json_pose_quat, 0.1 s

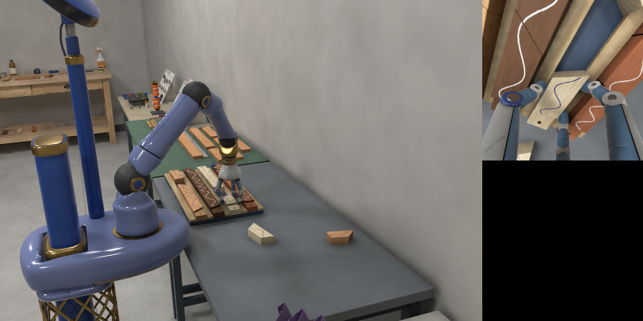R 458 257 50, 0 0 -100, 100 0 0, 60, tips 0 -38 151, 34 20 151, -32 20 151. Base. Camera -59 -1449 807, 30 90 -32, 95 -33 -3
{"arm": {"position": [0.458, 0.257, 0.050], "rotation": [0.003, 0.707, 0.707, 0.000], "gripper": 0.060, "thumb": [0.000, -0.038, 0.151], "index": [0.034, 0.020, 0.151], "middle": [-0.032, 0.020, 0.151]}, "base": [0.000, 0.000, 0.000]}

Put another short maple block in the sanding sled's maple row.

{"arm": {"position": [0.460, 0.257, 0.052], "rotation": [0.003, 0.707, 0.707, 0.001], "gripper": 0.064, "thumb": [0.000, -0.039, 0.151], "index": [0.036, 0.021, 0.150], "middle": [-0.034, 0.021, 0.150]}}
